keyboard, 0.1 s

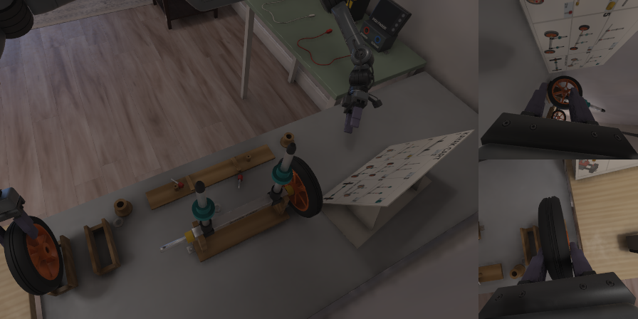R -491 681 200, 18 92 -36, -89 0 -45, 44. L 438 768 639, -27 27 -93, 0 -96 -28, 44. Base. Camera 885, 4 84 54, 100 -4 0

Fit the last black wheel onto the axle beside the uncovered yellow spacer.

R> d12 r9 w2 x10
